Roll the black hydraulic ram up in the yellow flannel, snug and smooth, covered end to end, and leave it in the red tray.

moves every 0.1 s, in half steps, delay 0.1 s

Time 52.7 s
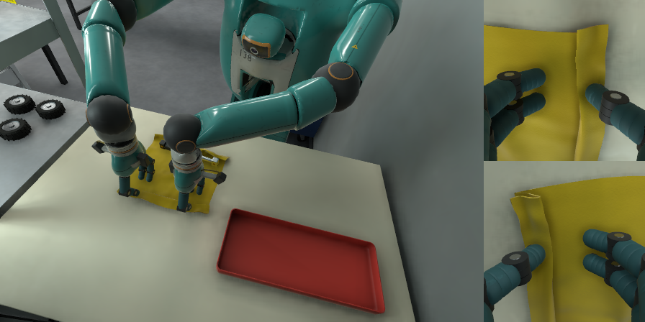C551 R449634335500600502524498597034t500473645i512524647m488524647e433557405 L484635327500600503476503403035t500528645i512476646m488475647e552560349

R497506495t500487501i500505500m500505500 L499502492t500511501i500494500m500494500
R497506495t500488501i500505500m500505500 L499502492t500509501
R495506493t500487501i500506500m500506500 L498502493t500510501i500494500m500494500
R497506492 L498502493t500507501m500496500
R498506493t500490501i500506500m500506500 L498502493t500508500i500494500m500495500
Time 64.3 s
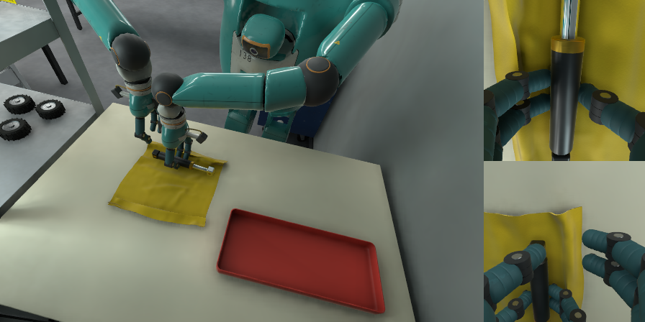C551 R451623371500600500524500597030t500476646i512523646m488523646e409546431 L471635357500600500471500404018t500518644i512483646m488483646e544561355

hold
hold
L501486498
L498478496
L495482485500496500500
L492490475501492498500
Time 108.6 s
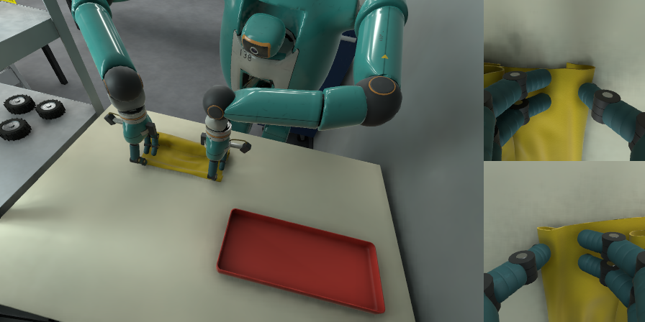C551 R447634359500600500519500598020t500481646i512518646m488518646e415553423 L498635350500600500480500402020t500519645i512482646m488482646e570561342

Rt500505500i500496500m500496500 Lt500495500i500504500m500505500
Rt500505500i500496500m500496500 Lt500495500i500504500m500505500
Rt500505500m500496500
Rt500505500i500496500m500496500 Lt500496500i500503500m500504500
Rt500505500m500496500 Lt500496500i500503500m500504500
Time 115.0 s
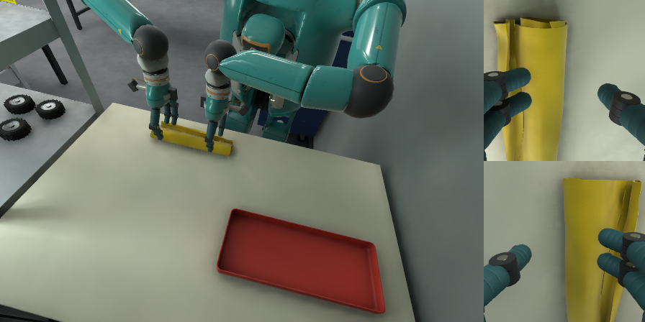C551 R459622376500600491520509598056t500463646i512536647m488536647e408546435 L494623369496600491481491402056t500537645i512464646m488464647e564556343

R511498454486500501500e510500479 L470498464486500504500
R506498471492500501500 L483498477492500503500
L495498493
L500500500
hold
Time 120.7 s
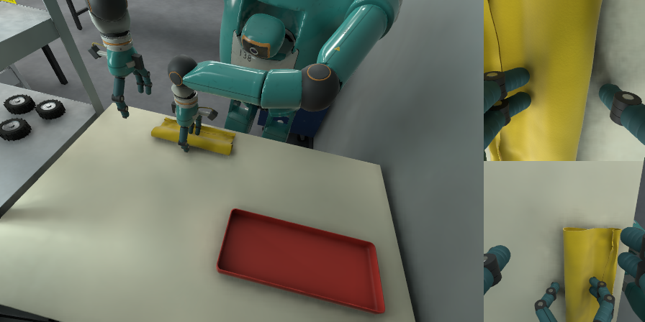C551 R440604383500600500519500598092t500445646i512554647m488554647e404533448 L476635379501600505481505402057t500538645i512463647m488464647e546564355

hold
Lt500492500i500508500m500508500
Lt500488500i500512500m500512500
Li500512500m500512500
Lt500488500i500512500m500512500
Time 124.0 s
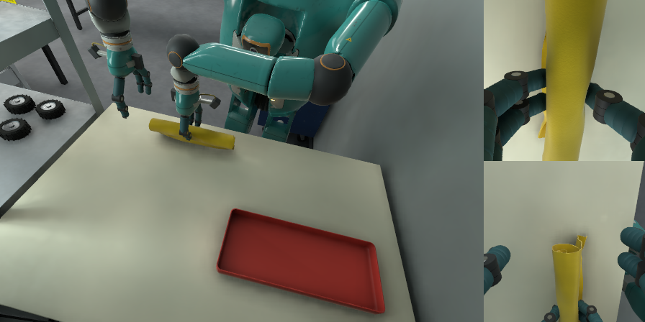C551 R440604383500600500519500598092t500445646i512554647m488554647e404533448 L478620375500600504480504402023t500522646i512482646m488481647e548557351

L524462468498500499500
L532472459497500500500
L539482454497500500500
L545492447497500500500
L548496441497500500500
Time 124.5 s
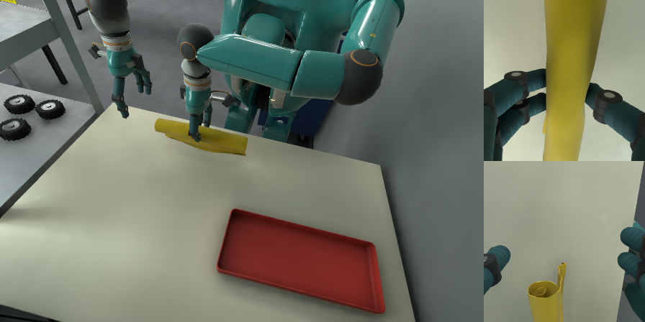C551 R440604383500600500520500598092t500445646i512554647m488554647e404533448 L487613365500600502481502402024t500522646i512482646m488481647e556552345

L549498439497500500500
L551498441497500500500
L551498441496500499500
L551498441496502499500
L549498439496500502500
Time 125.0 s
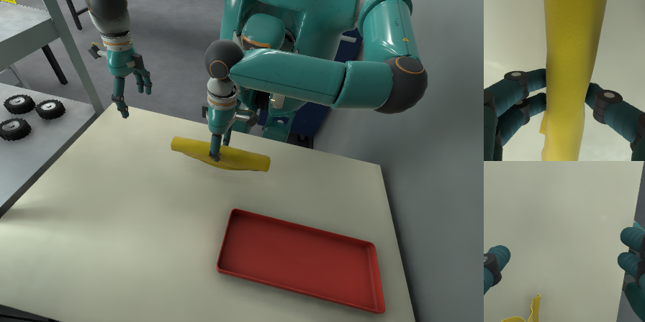C551 R440604383500600500520500598092t500445646i512554647m488554647e404533448 L501612348500600498480498402024t500522646i512482646m488481647e573550339

L548498441496500502500
L551498441
L551498441496500499500
L549498439
L549498439497500500500
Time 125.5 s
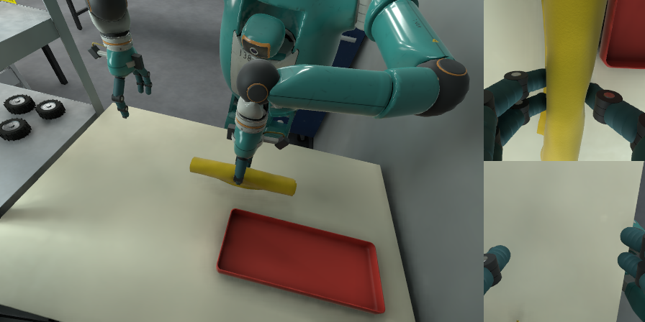C551 R440604383500600500520500598092t500445646i512554647m488554647e404533448 L515612331499600495480495402024t500522646i512482646m488481647e588548337

L551498441496500502500
L551498441494500500500
L549498439494500500500
L549498439
L551498441497500500500
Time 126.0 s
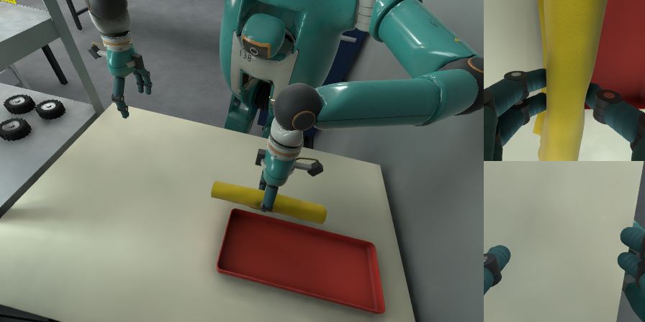C551 R440604383500600500520500598092t500445646i512554647m488554647e404533448 L529612315498600491480491402024t500522646i512482646m488481647e600546338

L551496441496500502500
L549498442494500500500
L548498444
L541498449
L534498458
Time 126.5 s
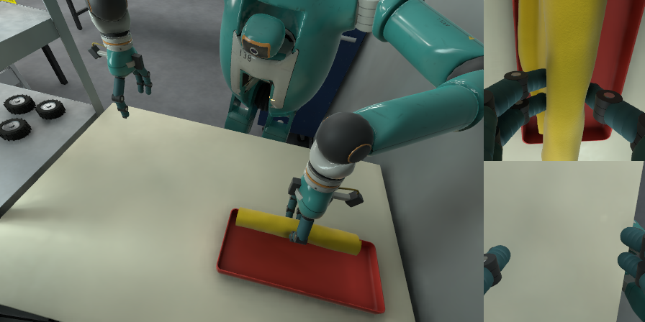C551 R440604383500600500520500598092t500445646i512554647m488554647e404533448 L543612299498599488480488403024t500522646i512482646m488481647e609545339

L529498467
R500500500 L525496471
L516498482
hold
hold
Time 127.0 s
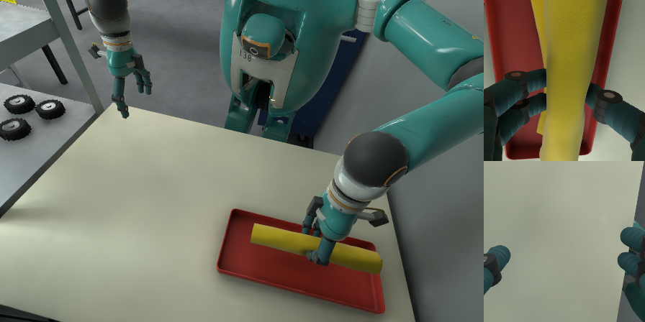C551 R440604383500600500520500598092t500445646i512554647m488554647e404533447 L549612291498599488480488403024t500522646i512482646m488481647e611545340

hold
hold
hold
hold
hold
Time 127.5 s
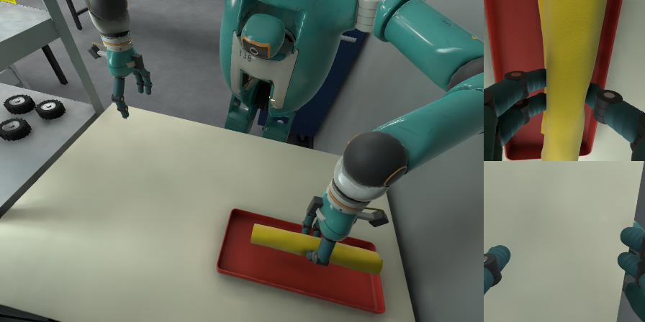C551 R440604383500600500520500598092t500445646i512554647m488554647e404533447 L549612291498599488480488403024t500522646i512482646m488481647e611545340

hold
hold
hold
hold
hold
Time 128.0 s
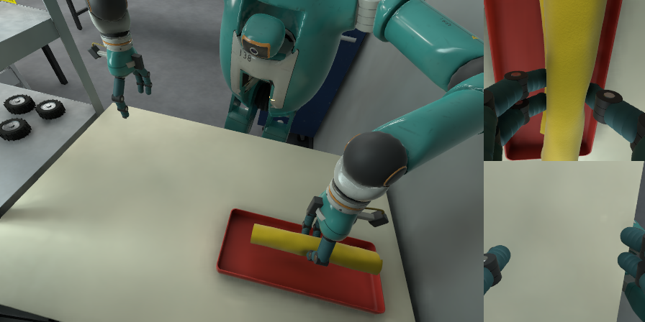C551 R440604383500600500520500598092t500445646i512554647m488554647e404533447 L549612291498599488480488403024t500522646i512482646m488481647e611545340

hold
hold
hold
hold
hold
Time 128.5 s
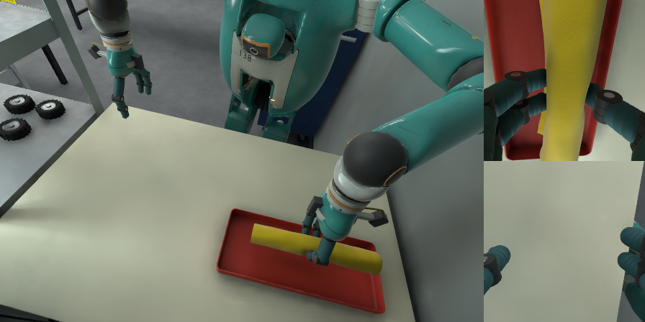C551 R440604383500600500520500598092t500445646i512554647m488554647e404533447 L549612291498599488480488403024t500522646i512482646m488481647e611545340

hold
hold
hold
hold
hold
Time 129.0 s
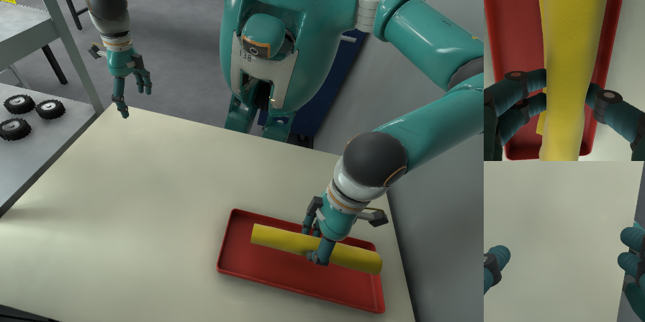C551 R440604383500600500520500598092t500445646i512554647m488554647e404533447 L549612291498599488480488403024t500522646i512482646m488481647e611545340

hold
hold
hold
hold
hold
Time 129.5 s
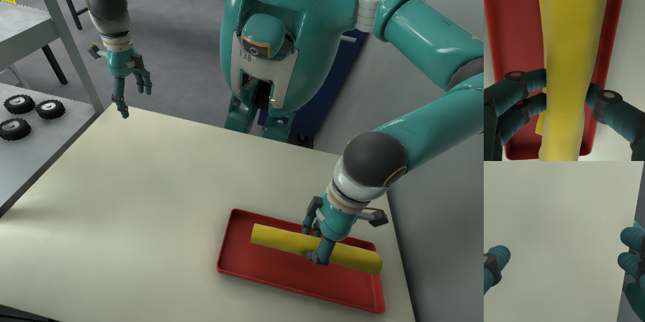C551 R440604383500600500520500598092t500445646i512554647m488554647e404533447 L549612291498599488480488403024t500522646i512482646m488481647e611545340

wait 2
L498498496496500502500
L494506479483500504500
L490514462472500508500
L486518454467500508500
L486518454465500507500
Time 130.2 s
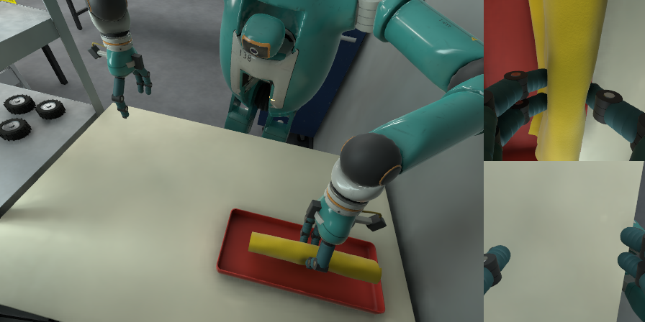C551 R440604383500600500520500598092t500445646i512554647m488554647e404533447 L548614287495597477481477405024t500522646i512482646m488481647e612546340

L489522472475500505500
L495526493486500504500i500516494
L501528511
L506532524503500500500
L506528526514500496500
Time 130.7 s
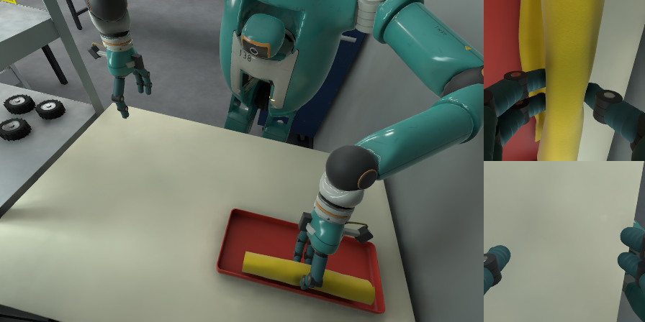C551 R440604383500600500520500598092t500445646i512554647m488554647e404533447 L546621281492591459482458411024t500522646i512482646m488481647e614551341

L506526524524500494500
L503522521531502492500
L504522520535500493500
L503518518536500491500
L504514514536500491500
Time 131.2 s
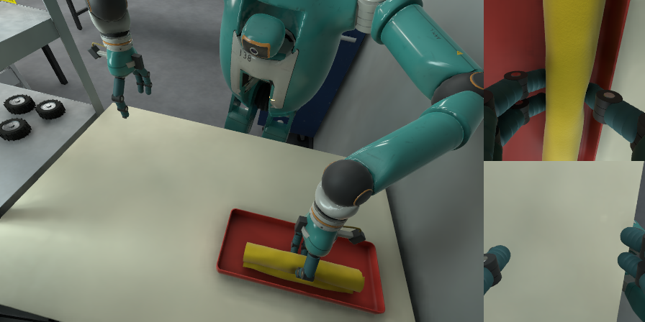C551 R440604383500600500520500598092t500445646i512554647m488554647e404533447 L548628288496598481480480404024t500522646i512482646m488481647e609553340

L502512513535500493500
L503512515533500492500
L503512515535500490500
L502510513533500492500
L501506508520500496500
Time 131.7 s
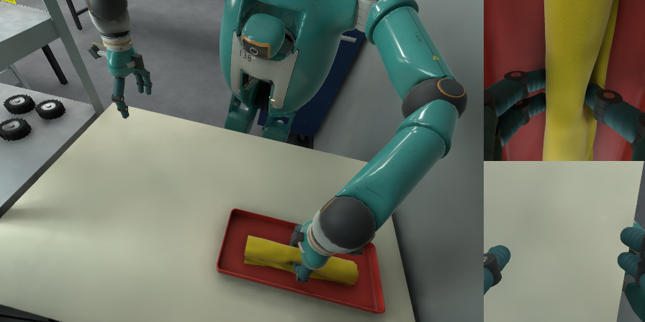C551 R440604383500600500520500598092t500445646i512554647m488554647e404533447 L549632292503599515480515403024t500522646i512482646m488481647e594557339

hold
L503504503
hold
hold
hold
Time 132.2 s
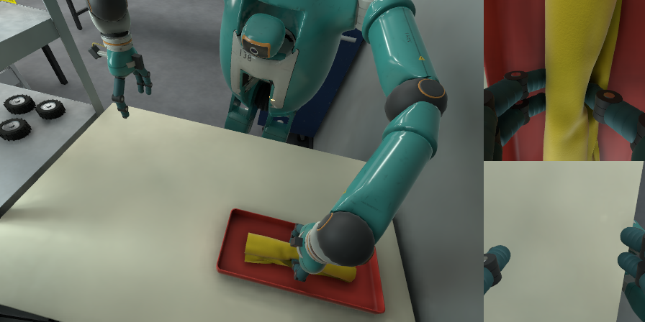C551 R440604383500600500519500598092t500445646i512554647m488554647e404533447 L548632294505597523480524405024t500522646i512482646m488481647e588558339

hold
hold
L503502500497500500500t500483494i500512496m500512496
L503502500494500500500t500493497i500502498m500503498
L502500501t500501500i500496500m500496500
L502500501497500500500t500508500i500490500m500490500
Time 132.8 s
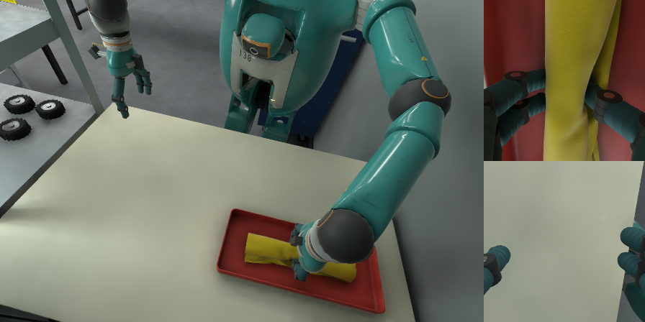C551 R440604383500600500520500598092t500445646i512554647m488554647e404533447 L548633294504598521480521404024t500522645i512481647m488481647e590558339

L502498501496500502500t500505500i500493500m500494500
L501498498494500500500t500512500i500489500m500490500
L500498500494500500500i500494500m500494500
Lt500505500m500496500
L500494500i500499500
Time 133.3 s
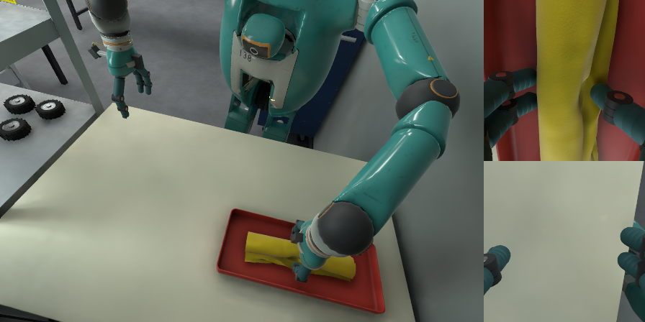C551 R440604383500600500520500598092t500445646i512554647m488554647e404533448 L549632294504598517480517404046t500533645i512469646m488470647e594557339

L500476500496500502500t500499500
L498454499489500504500t500499500
L499446502487500502500
L492448509487500502500
L475452526487500502500
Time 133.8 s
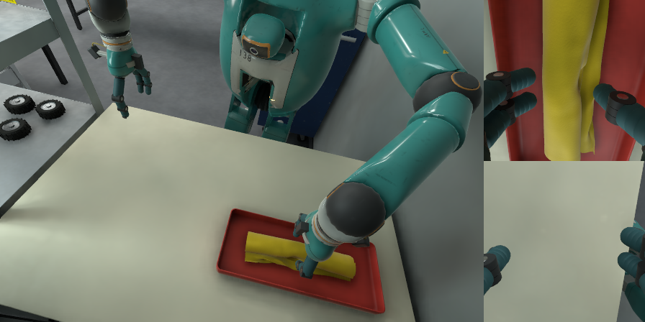C551 R440604383500600500520500598092t500445646i512554647m488554647e404533448 L548624294502599510480510403047t500533645i512468646m488469647e600552338

L457454545486500504500
L445458558486500504500
L440460564489500504500e494474498
L437462565489500504500e483476496
L439462566487500502500
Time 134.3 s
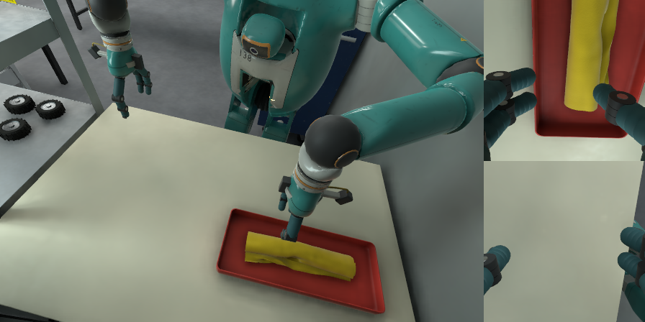C551 R440604383500600500520500598092t500445646i512554647m488554647e404533447 L536612306499600497479497402047t500533645i512468646m488469647e604545338

L439464566487500502500
L442464561489500504500
L465478538493500502500
hold
L500500500
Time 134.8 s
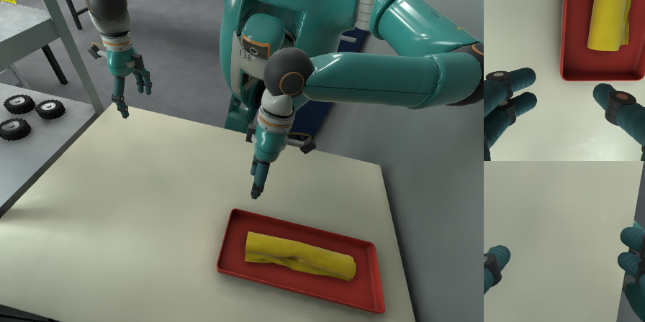C551 R440604383500600500520500598092t500445646i512554647m488554647e404533447 L521602321497599486480486403047t500533645i512468646m488469647e597541337

hold
hold
Le498480499
Le497460500
L500500500e496452502
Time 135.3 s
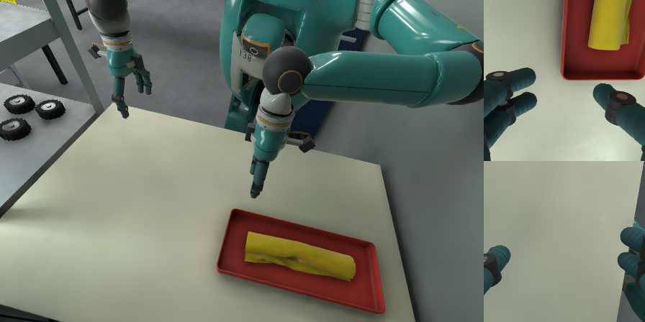C551 R440604383500600500520500598092t500445646i512554647m488554647e404533447 L521602321497599486480486403047t500533645i512468646m488469647e596539337

Le495452503
Le492454503
Le493464502
hold
hold
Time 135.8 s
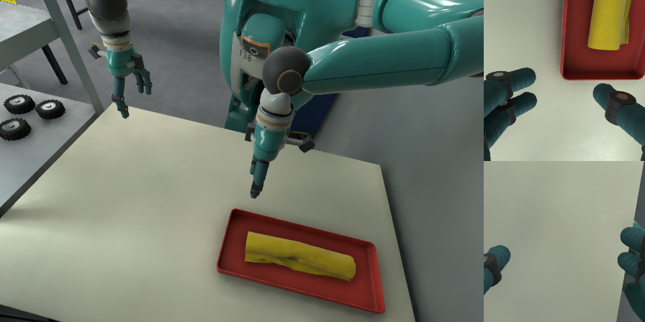C551 R440604383500600500520500598092t500445646i512554647m488554647e404533447 L521602321497599486480486403047t500533645i512468646m488469647e594527337

hold
hold
hold
L525512474497500500500
L550526451496500502500
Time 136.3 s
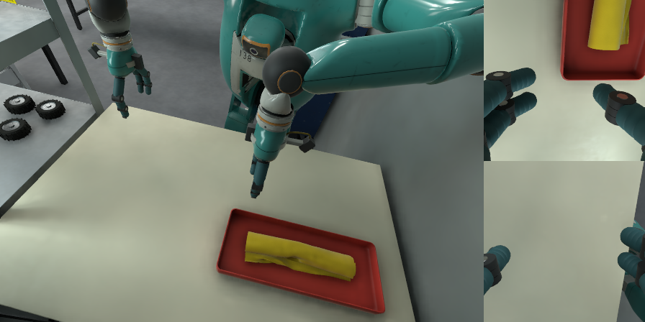C551 R440604383500600500520500598092t500445646i512554647m488554647e404533447 L521603321497599486480486403047t500533645i512468646m488469647e594527337

L561532441496498502500
L561530441494498500500
L558528444494500500500
L554530446494500500500
L550534453493500502500
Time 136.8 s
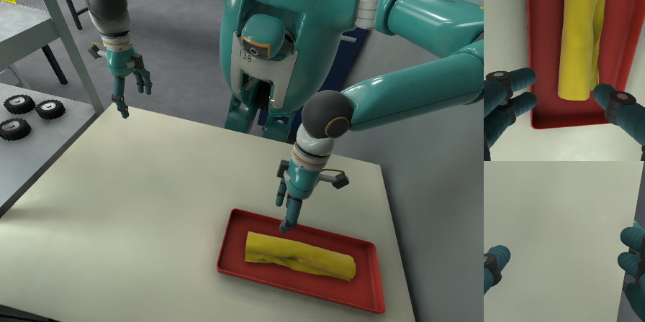C551 R440604383500600500520500598092t500445646i512554647m488554647e404533447 L538611305496598482481481404047t500533645i512468646m488469647e606531338

L547540461490500502500
L539544470490500502500e523512507
L531544479490500502500
L519526490493500502500
R500502500
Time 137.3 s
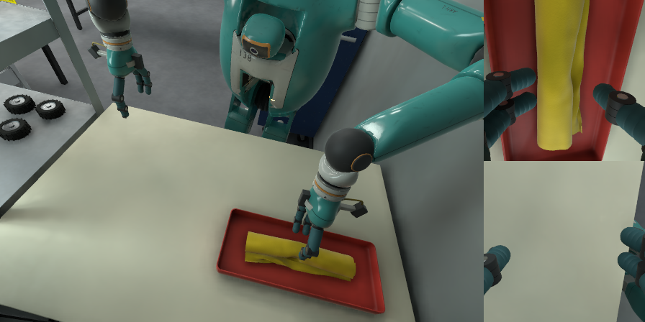C551 R440604383500600500520500598092t500445646i512554647m488554647e404532448 L549622296495596474481473406047t500533645i512468646m488469647e614535340

L500500500
hold
L498502499501500498500
L498506496514500496500
L500508494528500492500
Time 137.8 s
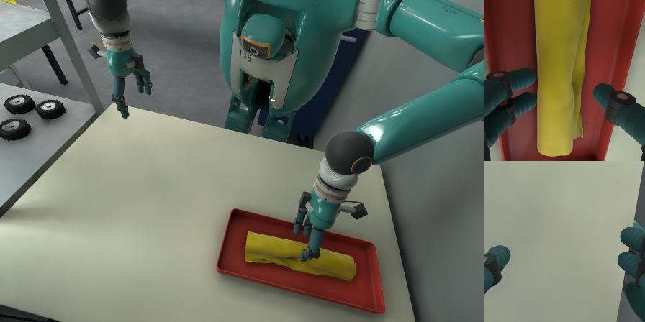C551 R440604383500600500519500598092t500445646i512554647m488554647e404533447 L549623296495597475481474405047t500533645i512468646m488469647e614536340

L498510493533500492500
L498512493534500495500
L498520493531500495500
L498526496526500494500
L498530499520500496500
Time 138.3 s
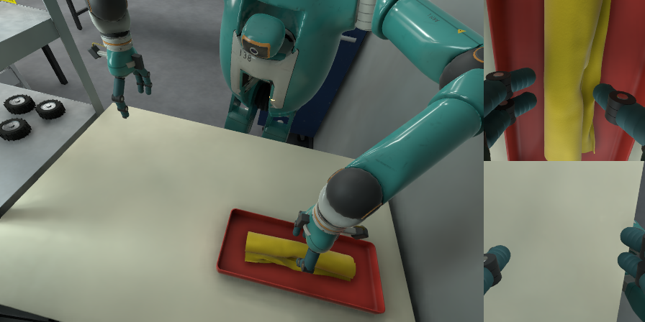C551 R440604383500600500520500598092t500445646i512554647m488554647e404533447 L549627295501600505480505402047t500533645i512468646m488469647e603542338

L500530497514500496500
L500524497507500498500
L500518500
L500510500
hold
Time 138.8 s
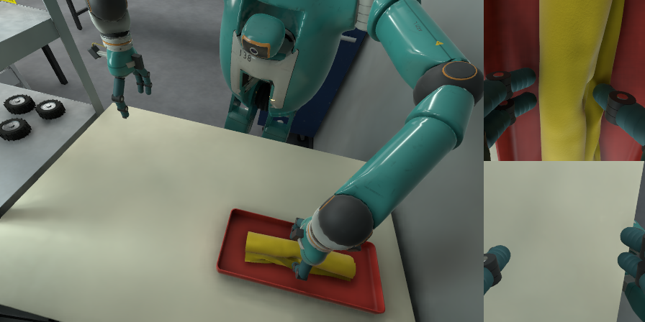C551 R440604383500600500519500598092t500445646i512554647m488554647e404533447 L549633295502599513480514403047t500533645i512468646m488469647e595548337

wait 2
L500504500
L500506497t500497500i500503500m500503500
L500506494
L500506494i500502500
L498506496t500494499i500505499m500506499
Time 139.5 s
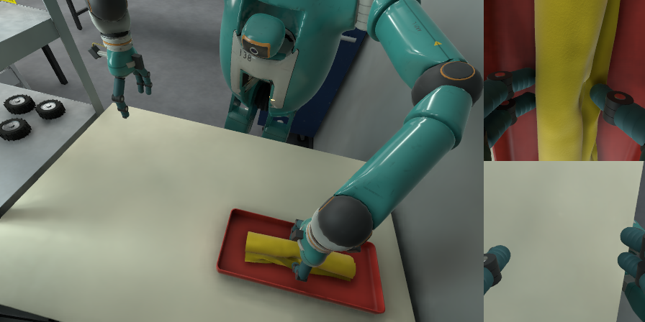C551 R440604383500600500520500598092t500445646i512554647m488554647e404533447 L549633294502599513480513403042t500530645i512470646m488470647e594549337

L498504496t500490498i500509498m500510498
L500504494t500489498i500511498m500511498
L500504494t500491498i500509498m500510498
Lt500492498i500508498m500508498
Li500509498m500508498
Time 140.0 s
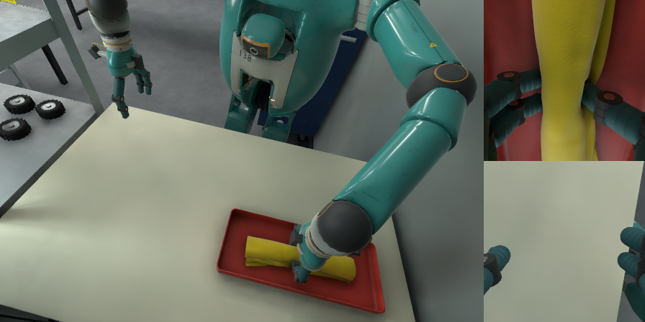C551 R440604383500600500520500598092t500445646i512554647m488554647e404533447 L548634292503599513480514403025t500520643i512477645m488478646e593550337

hold
Lt500492498
L501500498m500508498
L500496497497500500500t500495499i500506499m500506499
L498490493493500502500t500503501i500500501m500499500
L498486490490500502500t500507502i500496501m500495501
L498486487490500502500t500508502i500494501m500493501
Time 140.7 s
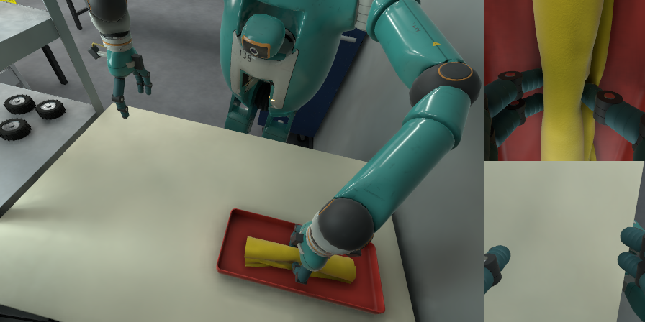C551 R440604382500600500520500598092t500445646i512554647m488554647e404533447 L548632291502600509480509402029t500523644i512477646m488477646e594548337

L499490489492500501500t500508501i500493500m500493501
L497490492493500502500
L498486496493500502500i500498500
L500482500494500500500
L502472504496500502500
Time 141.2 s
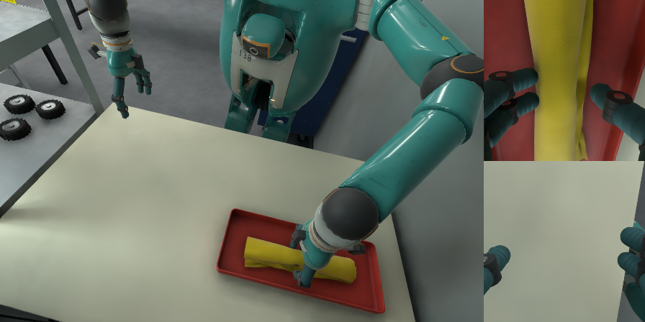C551 R440604383500600500520500598092t500445646i512554647m488554647e404533447 L548629289501600502480502402043t500531645i512470647m488471647e597546337

L502462510
L501456514497500500500
L492458522
L475462539497500500500
L459464554496500502500
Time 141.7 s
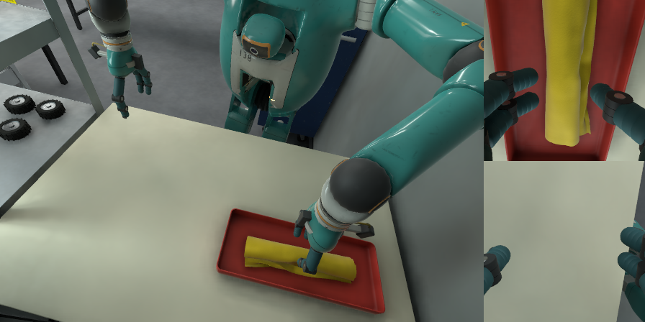C551 R440604383500600500520500598092t500445646i512554647m488554647e404533447 L546618293500600499480499402043t500531645i512470647m488471647e602539337

L451466563496500502500
L448468566494500500500e487470500
L446470567494500500500e480470499
L446470567496500502500
L447472568497500500500
